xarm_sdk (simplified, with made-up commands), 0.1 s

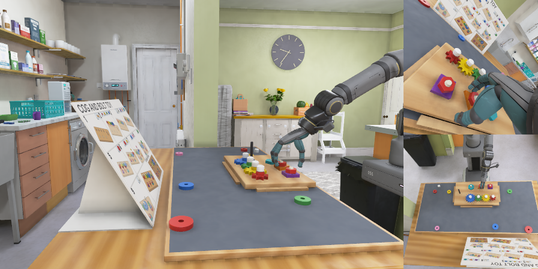R 564 92 56, 0 0 -100, 94 -33 0, 57, tips 12 5 104, 18 73 105, 4 75 106. Base. Camera 913 880 265, -10 -98 -14, -100 10 1
arm.set_servo_cartesian([563.7, 92.3, 56.3, -179.9, 0.2, 70.5])
arm.set_gripper_position(596)
arm.move_thumb(12.5, 4.8, 103.9)
arm.move_index(17.9, 73.3, 105.1)
arm.move_middle(3.9, 74.6, 105.8)
base.move(0.0, 0.0, 0.0)

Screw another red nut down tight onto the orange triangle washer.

arm.set_servo_cartesian([573.7, 72.0, 58.0, -179.9, 0.1, 70.4])
arm.set_gripper_position(585)
arm.move_thumb(12.4, 4.8, 103.9)
arm.move_index(17.8, 72.9, 104.9)
arm.move_middle(3.6, 74.3, 104.8)
base.move(0.2, -0.1, 0.0)
